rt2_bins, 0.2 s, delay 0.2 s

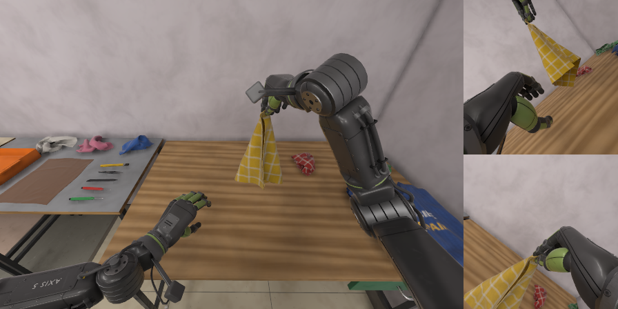R 569 -93 1219, 50 8 -86, 85 14 51, 0, tips 14 46 124, 23 55 127, 4 44 123, -12 47 121, -28 49 109. L 430 87 965, 61 -34 -71, -61 37 -70, 49, tips 15 -15 124, 21 -79 125, 4 -79 125, -13 -80 122, -28 -82 109. Base. Head 0 36. Camera 126 1 1407, 80 0 -60, 0 -100 0

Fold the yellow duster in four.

0 128 128 128 128 128 128 255 128 128 128 128 128 128 128 128 128 128 128 128 128 128 128 128 128 128 128 128 128 124 128 128 128 128 128 128 128 128 128 128 128 128 128 128 128 128 128 128 128 128
